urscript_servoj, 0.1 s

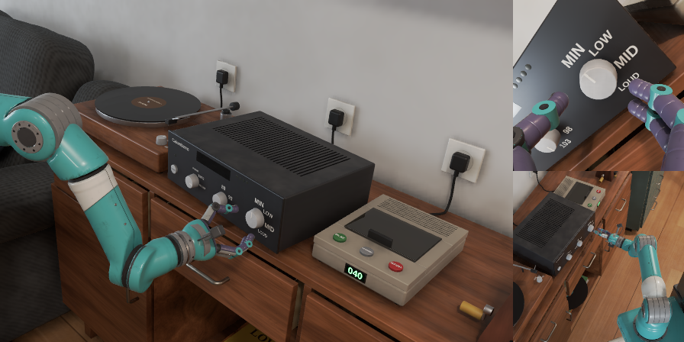R joints 106 80 75 95 90 -50, 80 -596 60, 63 -77 -1, -55 -44 -71, 47, tips 0 -31 122, 10 30 123, -10 31 123. Torso joints 535. Camera -783 -546 603, 89 -8 -44, -4 -100 8
servoj([1.8568, 1.4002, 1.3022, 1.6532, 1.5786, -0.8782])
rq_move(141)
set_thumb([0.000, -0.031, 0.122])
set_index([0.010, 0.030, 0.123])
set_middle([-0.010, 0.031, 0.123])
set_torso([0.535])

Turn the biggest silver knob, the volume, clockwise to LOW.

servoj([1.8448, 1.4085, 1.2799, 1.6679, 1.5648, -0.8610])
rq_move(140)
set_thumb([0.000, -0.032, 0.122])
set_index([0.010, 0.031, 0.123])
set_middle([-0.010, 0.030, 0.123])
